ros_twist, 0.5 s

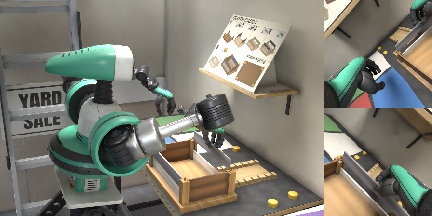R 517 42 971, 12 8 -99, 96 25 14, 0, tips 16 40 124, 21 56 126, 3 53 124, -13 48 121, -28 51 109. L 428 327 1028, 0 0 -100, -98 18 0, 30, tips 15 -25 125, 21 -70 126, 4 -70 125, -13 -69 121, -28 -72 109. Base. Camera -269 -1227 1660, 38 86 -34, 92 -40 2

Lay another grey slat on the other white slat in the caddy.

right_twist: {linear: {x: 0.001, y: 0.000, z: -0.017}, angular: {x: 0.00, y: 0.01, z: 0.01}}
right_gripper: {position: 0.000}
right_thumb: {thumb_x: 0.000, thumb_y: 0.000, thumb_z: 0.000}
right_index: {index_x: 0.000, index_y: 0.000, index_z: 0.000}
right_middle: {middle_x: 0.000, middle_y: 0.000, middle_z: 0.000}
right_ring: {ring_x: 0.000, ring_y: 0.000, ring_z: 0.000}
right_little: {little_x: 0.000, little_y: 0.000, little_z: 0.000}
left_twist: {linear: {x: 0.000, y: 0.000, z: 0.000}, angular: {x: 0.00, y: 0.00, z: 0.00}}
left_gripper: {position: 0.030}
left_thumb: {thumb_x: 0.000, thumb_y: 0.000, thumb_z: 0.000}
left_index: {index_x: 0.000, index_y: 0.000, index_z: 0.000}
left_middle: {middle_x: 0.000, middle_y: 0.000, middle_z: 0.000}
left_ring: {ring_x: 0.000, ring_y: 0.000, ring_z: 0.000}
left_little: {little_x: 0.000, little_y: 0.000, little_z: 0.000}
cmd_vel: {linear: {x: 0.000, y: 0.000}, angular: {z: 0.000}}
